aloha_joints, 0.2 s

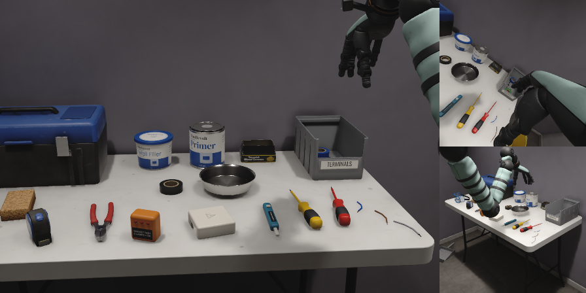R joints -12 22 127 -18 -114 26, 473 114 1081, 0 0 -100, 100 0 0, 96, tips 15 -12 123, 26 105 124, 5 106 125, -16 106 122, -40 102 103. Torso joints 399. Base. Camera -442 463 1254, 94 -7 -33, -7 -100 0
[-0.206, 0.389, 2.221, -0.306, -1.992, 0.447, 1.00, 0.015, -0.012, 0.123, 0.026, 0.105, 0.124, 0.005, 0.106, 0.125, -0.016, 0.106, 0.122, -0.040, 0.102, 0.103, 0.399, 0.000, 0.000, 0.000]

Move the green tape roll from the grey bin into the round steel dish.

[-0.206, 0.389, 2.221, -0.306, -1.992, 0.447, 1.00, 0.015, -0.012, 0.123, 0.026, 0.105, 0.124, 0.005, 0.104, 0.125, -0.016, 0.106, 0.122, -0.040, 0.102, 0.103, 0.399, 0.000, 0.000, 0.000]
